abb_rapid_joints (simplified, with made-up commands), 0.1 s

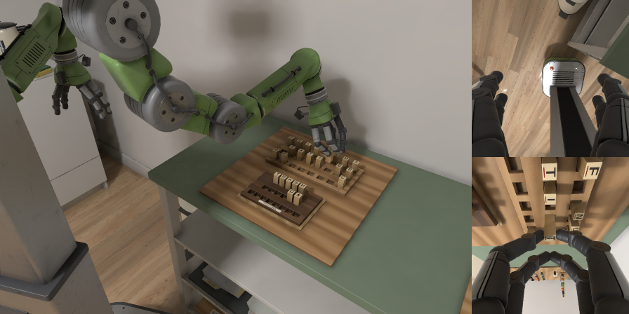R joints 34 20 24 61 109 122 123, 450 -591 105, -20 -44 -87, 91 -42 0, 12, tips 18 -14 146, 18 14 146, -18 5 146, -18 -7 146. L joints -10 -56 95 79 108 162 -152, 359 147 192, 0 0 -100, 0 -100 0, 126, tips 18 74 147, 18 -74 147, -18 -74 147, -18 74 147. Torso joints 791. Base. Camera -405 -518 665, 79 21 -58, 24 -97 -2
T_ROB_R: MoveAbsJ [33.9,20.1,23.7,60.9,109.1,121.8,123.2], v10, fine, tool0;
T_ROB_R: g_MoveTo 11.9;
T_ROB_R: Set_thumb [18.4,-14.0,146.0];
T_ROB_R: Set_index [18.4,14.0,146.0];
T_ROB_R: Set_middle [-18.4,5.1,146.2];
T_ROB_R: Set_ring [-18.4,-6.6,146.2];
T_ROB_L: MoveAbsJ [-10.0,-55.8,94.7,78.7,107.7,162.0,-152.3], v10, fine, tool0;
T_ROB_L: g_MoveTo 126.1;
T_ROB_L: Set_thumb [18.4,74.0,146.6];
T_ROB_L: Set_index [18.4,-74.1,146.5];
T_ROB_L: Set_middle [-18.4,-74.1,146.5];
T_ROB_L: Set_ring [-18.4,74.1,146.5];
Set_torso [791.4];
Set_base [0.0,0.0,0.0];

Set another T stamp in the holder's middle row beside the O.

T_ROB_R: MoveAbsJ [33.4,13.1,29.5,66.5,104.5,128.5,117.3], v300, fine, tool0;
T_ROB_R: g_MoveTo 0.0;
T_ROB_R: Set_thumb [18.4,-9.3,144.0];
T_ROB_R: Set_index [18.4,6.5,143.1];
T_ROB_R: Set_middle [-18.4,-2.9,142.4];
T_ROB_R: Set_ring [-18.4,1.6,142.6];
T_ROB_L: MoveAbsJ [-10.0,-55.9,94.7,78.8,107.7,161.9,-152.3], v10, fine, tool0;
